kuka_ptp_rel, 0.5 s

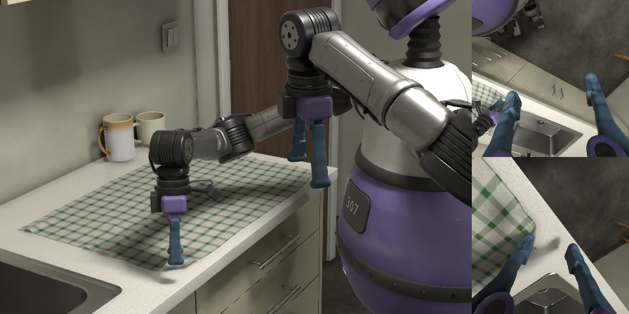R joints 60 21 -60 92 65 -98 67, 512 -75 53, 5 16 -99, 13 98 17, 52. L joints 121 53 -83 119 -57 108 -108, 340 232 328, 0 0 -100, 0 100 0, 100. Torso joints 291. Camera 698 1293 763, -21 -91 -35, -97 23 -2

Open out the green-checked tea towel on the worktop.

R: PTP_REL {A1 0.97, A2 -0.22, A3 0.60, A4 0.24, A5 0.76, A6 -1.23, A7 0.42}
L: PTP_REL {A1 -0.02, A2 0.06, A3 0.00, A4 0.00, A5 -0.02, A6 0.01, A7 -0.05}
